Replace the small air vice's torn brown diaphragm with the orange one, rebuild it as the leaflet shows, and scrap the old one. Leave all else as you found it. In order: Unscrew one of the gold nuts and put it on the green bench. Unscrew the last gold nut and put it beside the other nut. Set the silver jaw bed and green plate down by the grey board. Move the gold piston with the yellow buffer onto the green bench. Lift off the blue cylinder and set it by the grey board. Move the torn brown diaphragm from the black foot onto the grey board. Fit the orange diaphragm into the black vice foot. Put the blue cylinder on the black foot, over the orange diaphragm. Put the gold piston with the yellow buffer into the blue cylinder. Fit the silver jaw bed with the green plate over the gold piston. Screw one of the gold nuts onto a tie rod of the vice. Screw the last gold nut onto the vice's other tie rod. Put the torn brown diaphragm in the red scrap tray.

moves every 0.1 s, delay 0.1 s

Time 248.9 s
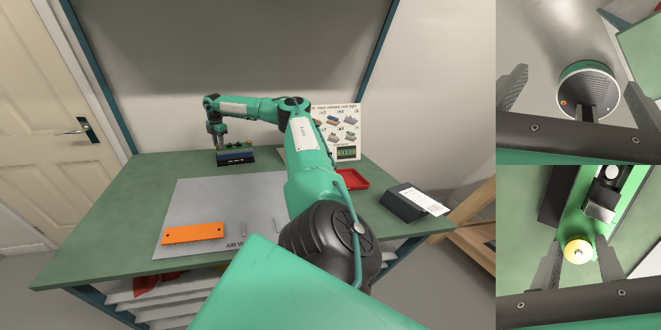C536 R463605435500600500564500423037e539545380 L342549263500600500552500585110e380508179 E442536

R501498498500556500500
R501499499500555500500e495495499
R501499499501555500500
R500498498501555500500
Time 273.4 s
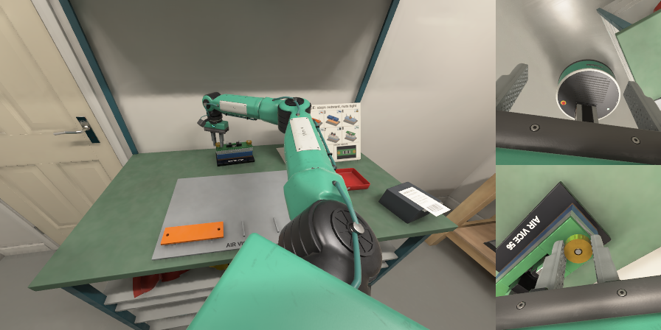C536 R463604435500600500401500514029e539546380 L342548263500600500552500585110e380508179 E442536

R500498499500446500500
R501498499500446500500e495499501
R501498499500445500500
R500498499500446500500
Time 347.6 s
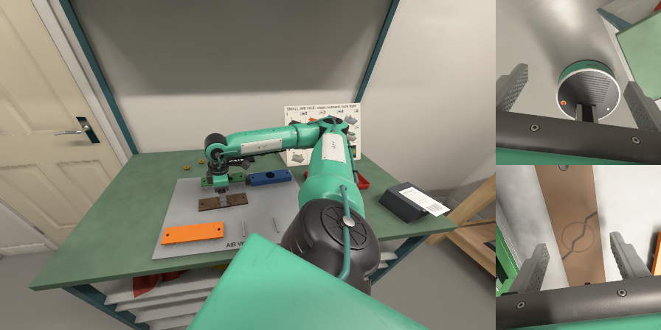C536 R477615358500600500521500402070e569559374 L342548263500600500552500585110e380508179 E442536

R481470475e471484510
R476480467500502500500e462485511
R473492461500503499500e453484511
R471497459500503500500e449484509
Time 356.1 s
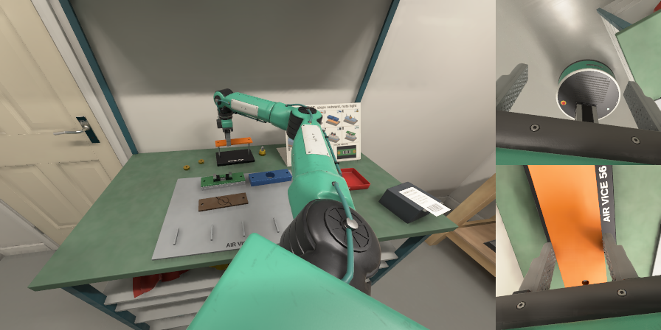C536 R475601438500600500522500402053e548553379 L342548263500600500552500585110e380508179 E442536

hold
hold
hold
R501508498
R501519498
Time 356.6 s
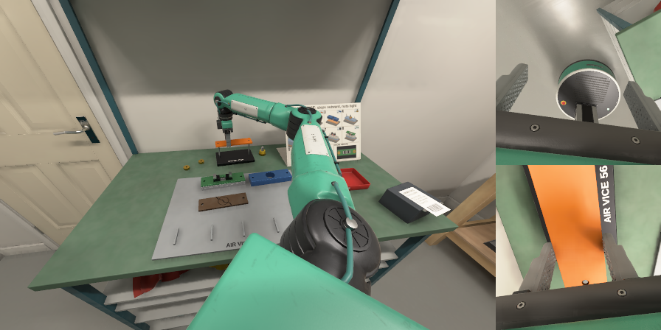C536 R475602438500600500522500402053e548553379 L342548263500600500552500585110e380508179 E442536

R501525499
R501526499
R501526499
R501523498e496503501
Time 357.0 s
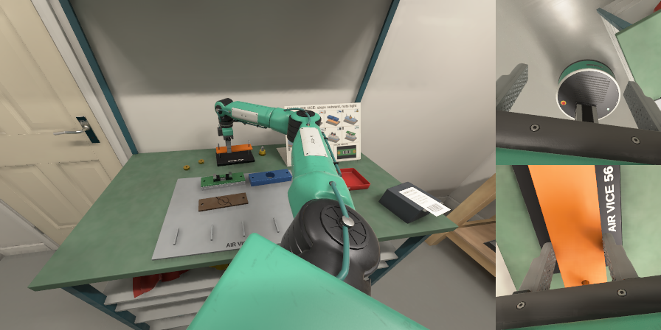C536 R476614438500600500522500402053e549557380 L342548263500600500552500585110e380508179 E442536

R500518498
R500511499501500501517
R501505499
hold
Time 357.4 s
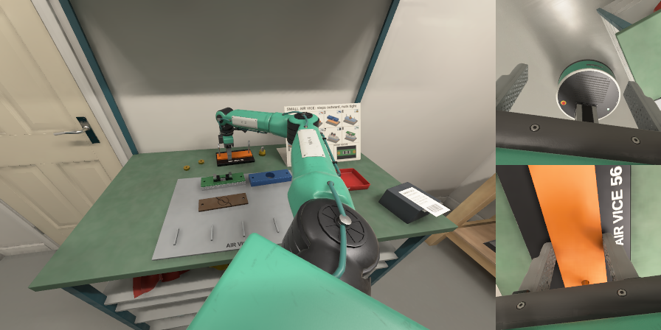C536 R475621438500600500522500402063e549557380 L342548263500600500552500585110e380508179 E442536

hold
R500498498
R500487498
R502473497
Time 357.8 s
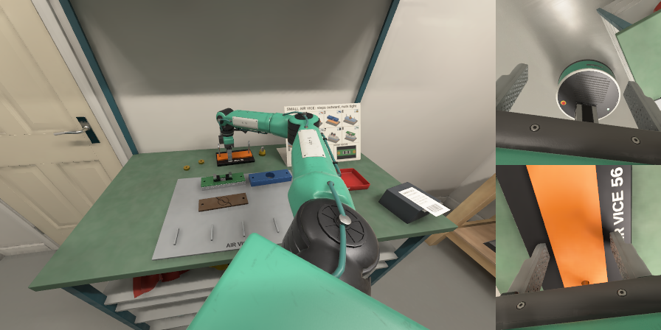C536 R475620438500600500522500402070e549557379 L342548263500600500552500585110e380508179 E442536

R507463493
R514460486
R525469476
R534481469
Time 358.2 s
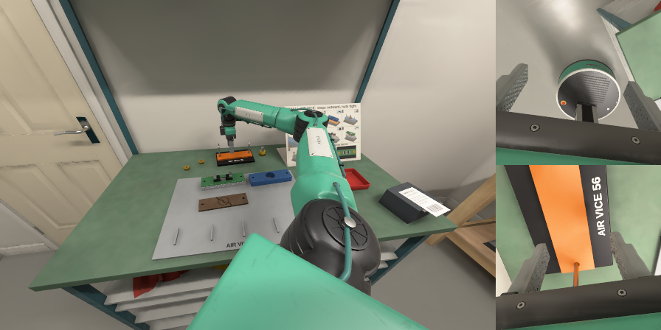C536 R482605432499600501522501402070e559555377 L342548263501600500552500585110e380508179 E442536

R539491465
R541496462
R542499461499501499500
R541499462
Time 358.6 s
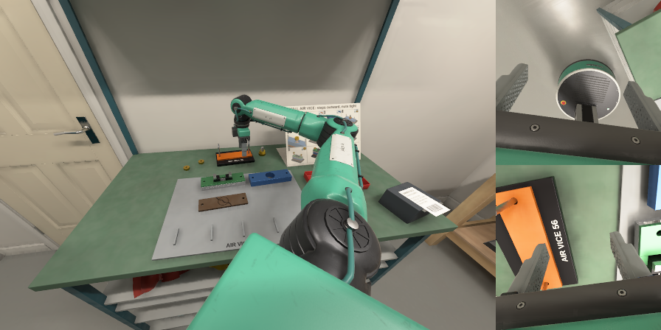C536 R499603417500600501522501402070e579560369 L342548263500600500552500585110e380508179 E442536

R541499461e539517473
R542499461499500500503
R541500462
R539501464
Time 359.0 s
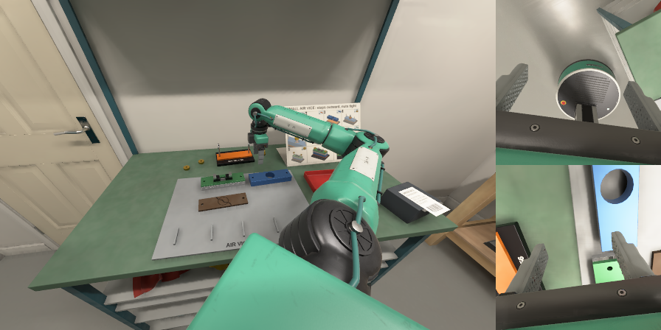C536 R517603401500600501521501402073e597568356 L342548263500600500552500585110e380508179 E442536

R529505472e523513476
R519509482
R509507491
hold
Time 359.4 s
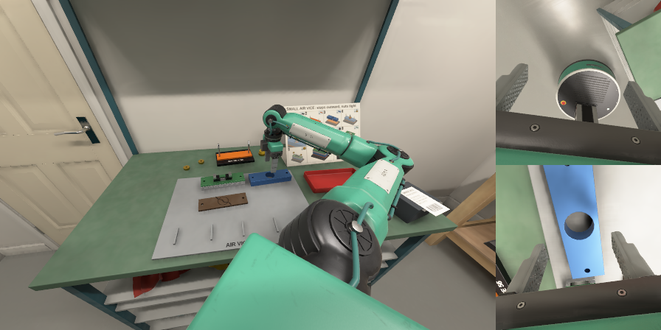C536 R526606393500600501521501402073e605572348 L342548263500600500552500585110e379508179 E442536

hold
hold
R501511499
R501523500
R501528500
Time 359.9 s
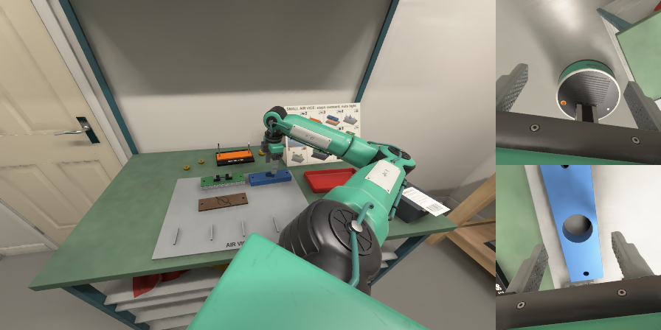C536 R526610393500600500521500402073e605572347 L342548263500600500552500585110e380508179 E442536

R501528499e501503498
R501522499
R500515499
R500508498
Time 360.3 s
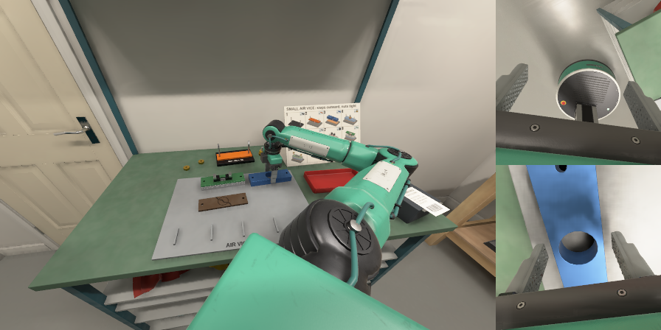C536 R526621393500600500521500402073e606572346 L342548263500600500552500585110e380508179 E442536

hold
hold
R501498499500500500460
R501498499500500500460
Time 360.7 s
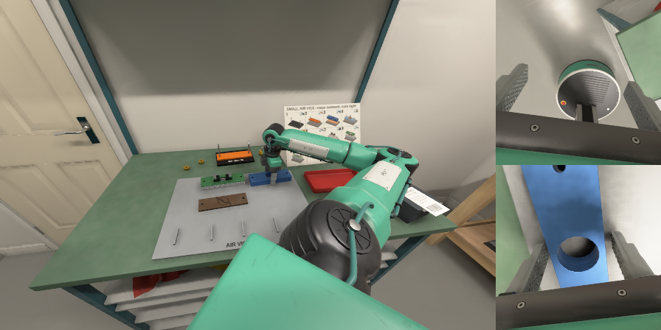C536 R526623393500600500521500402069e606572346 L342548263500600500552500585110e380508179 E442536

R500499499500500500460
R500499499500500500490
R500497499500500500490
R500486499500500500490
R500473499
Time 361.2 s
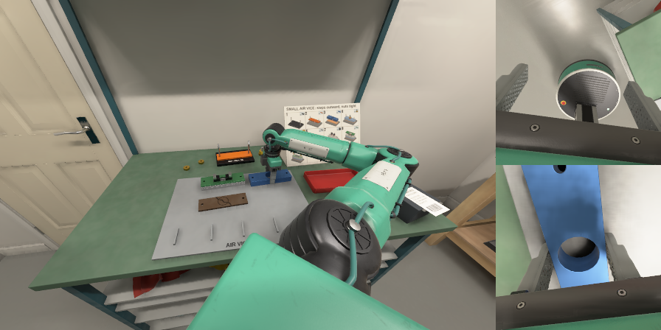C536 R526622393500600500521500402056e606572346 L342548263500600500552500585110e380508179 E442536

R500461498
R499452499
R497450502
R493453506e487484516
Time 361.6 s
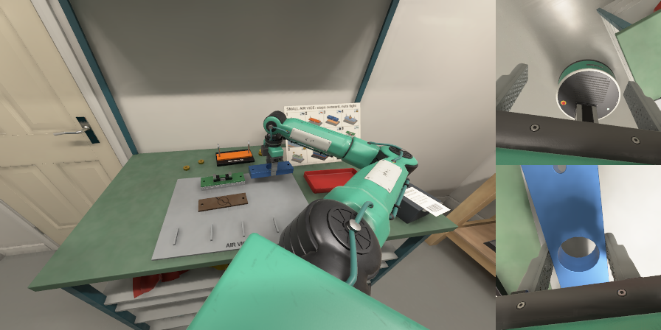C536 R526605393500600500521500402056e604570349 L342548263500600500552500585110e379508179 E442536

R485461515e479481523
R476470524
R468481533
R465491537
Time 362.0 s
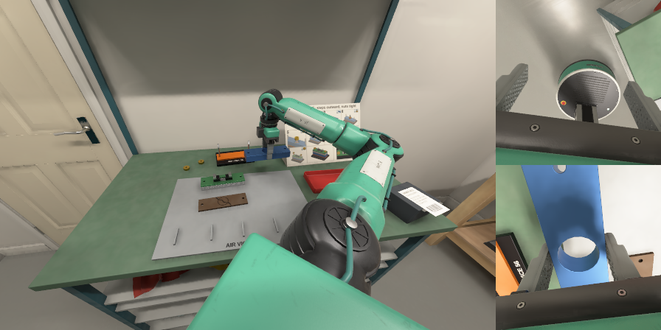C536 R520592400500600499521499402056e597565356 L342548263500600500552500585110e379508179 E442536

R464495538
R464496538
R463497537
R464497537
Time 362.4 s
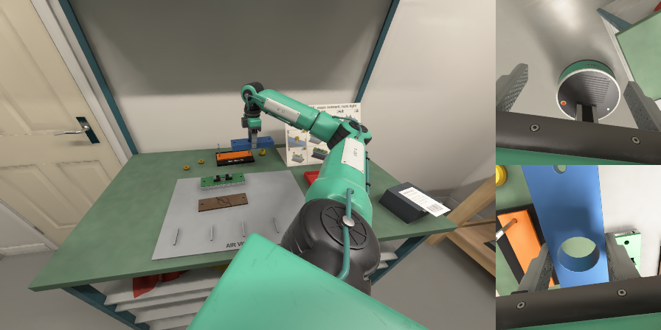C536 R504590417500600499521499402056e580560368 L342548263500600500552500585110e380508179 E442536

R464496538e451489519
R465498536e450488517
R472501529e460493511
R482507520e471497507
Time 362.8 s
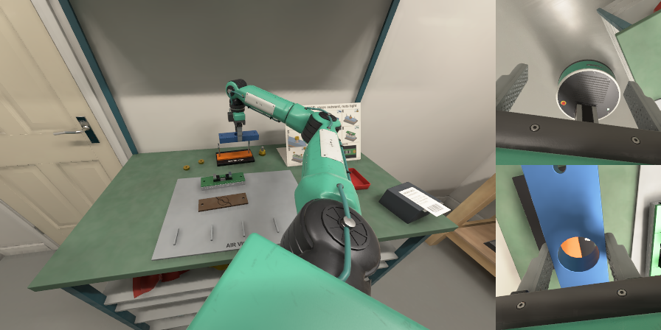C536 R486591435500600499521499402056e556555378 L342548263500600500552500585110e380508178 E442536

R492508510e485499503
R499505502
hold
R501498498
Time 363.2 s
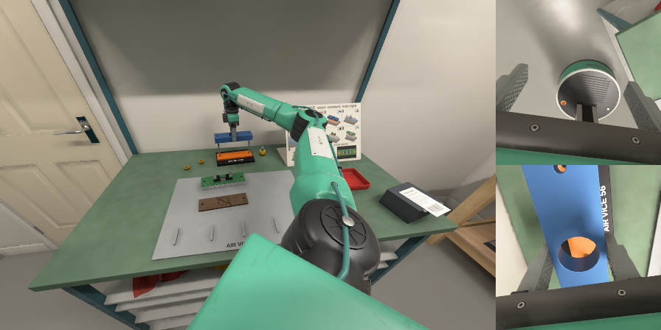C536 R483595439500600499521499402056e553555378 L342548263500600500552500585110e380508178 E442536

hold
hold
R501499499501499500500
R501503498
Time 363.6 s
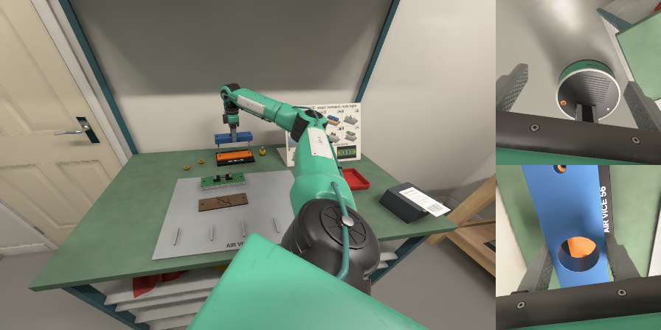C536 R483596439500600500521500402056e553555378 L342548263500600500552500585110e380508178 E442536

R501504498
R500503498
R500502498
R500501498
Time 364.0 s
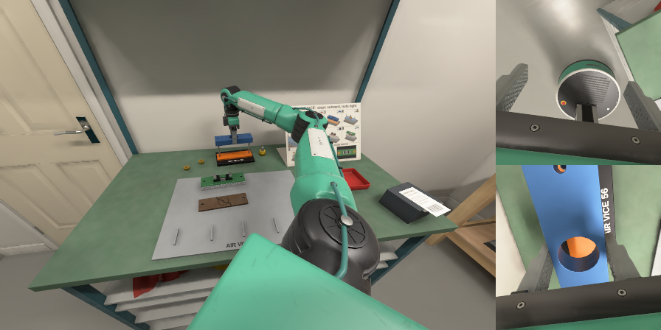C536 R483599439500600500522500402056e553556378 L342548263500600500552500585110e380508178 E442536

R500499498
hold
R501496498
hold
R500498498
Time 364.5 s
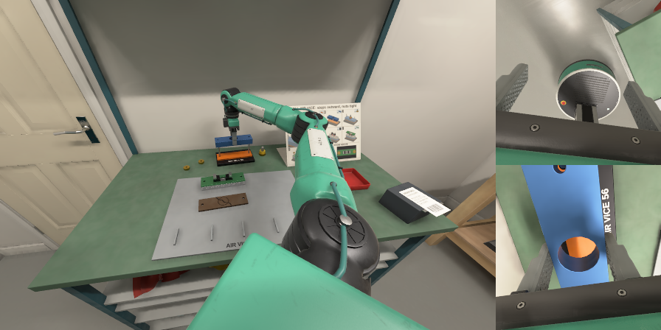C536 R483600439500600500522500402056e554556378 L342548263500600500552500585110e380508178 E442536

R500505498
R500514498
R501520499
R501522499
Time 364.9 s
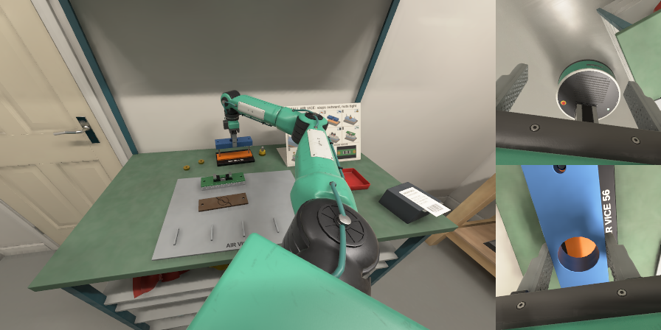C536 R483604439500600500522500402056e554557378 L342548263500600500552500585110e380508178 E442536

R501521498
R501519498
R501514498
R501510498500500500514
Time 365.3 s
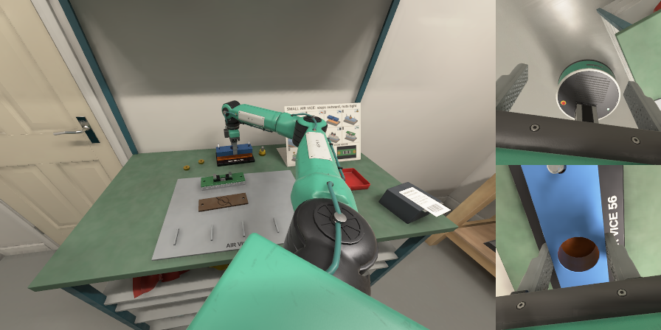C536 R483616439500600500522500402056e554560378 L342548263500600500552500585110e380508178 E442536

R501504498
hold
R500499499
R500497499
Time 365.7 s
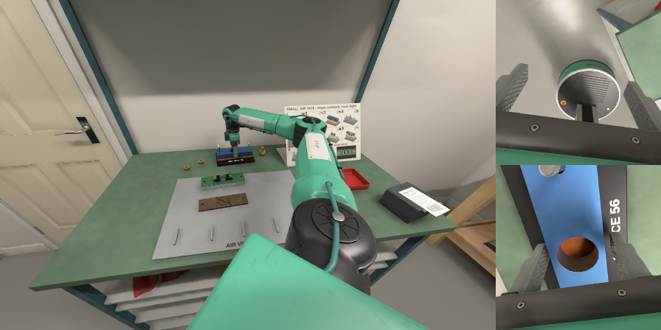C536 R483618439500600500522500402070e554561379 L342548263500600500552500585110e380508179 E442536

R500488499
R501477499
R504467499
R509462500500500500492
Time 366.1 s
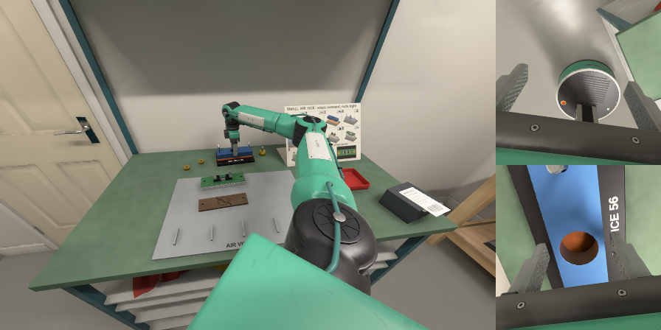C536 R483612440500600500522500402070e554559378 L342548263500600500552500585110e380508179 E442536

R519464504
R530471508500500500490
R539483510
R545493511500500500490
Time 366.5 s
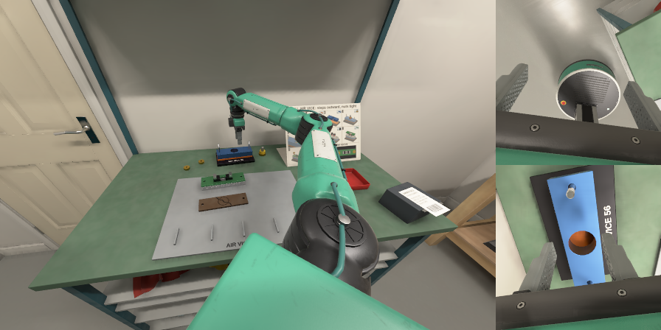C536 R493598442500600500522500403052e560558377 L342548263500600500552500585110e380508179 E442536

R547497512
R546499512500500500493
R542506510
R536515508
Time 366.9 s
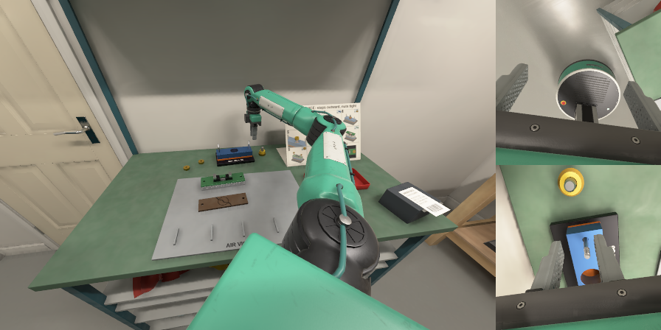C536 R513598448499600500522500402035e569559374 L342548263500600500552500585110e380508179 E442536

R523520505
R510519501
R502511499
hold
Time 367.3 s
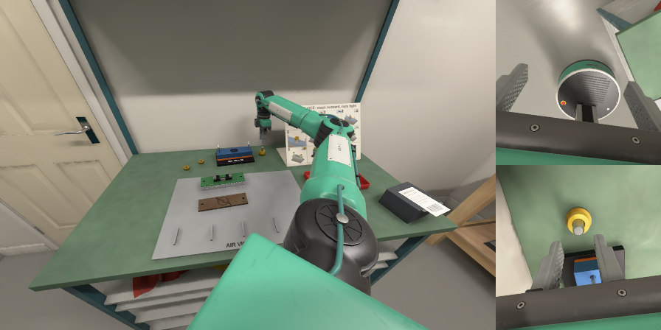C536 R521607450500600500522500403035e572560372 L342548263500600500552500585110e380508179 E442536

hold
hold
R502507499
R502516498
